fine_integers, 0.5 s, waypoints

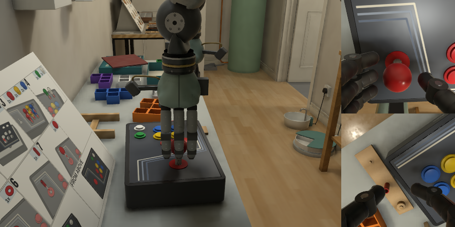R 482 63 127, 0 0 -100, -5 100 0, 30, tips 0 -25 145, 23 103 129, 0 23 147, -23 103 129. L 412 263 104, 0 0 -100, 43 -90 0, 47, tips 0 33 145, 23 -31 146, 0 -32 146, -23 -32 146. Base. Camera 169 780 404, 42 -82 -38, -89 -45 -1
48172,6318,12705,729,-31361,68,3006,0,-2493,14484,2303,10302,12873,0,2284,14690,-2303,10302,12873,41200,26318,10365,30603,6980,-64,4727,0,3327,14475,2303,-3094,14637,0,-3170,14619,-2303,-3199,14635,0,0,0

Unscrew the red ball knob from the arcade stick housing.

48162,6303,12702,729,-31361,63,3033,0,-2514,14523,2303,10273,12857,0,2307,14722,-2303,10273,12857,41098,26313,10345,29729,-9998,3,3383,0,2523,14476,2303,-2290,14636,0,-2358,14619,-2303,-2388,14635,-16,-6,0
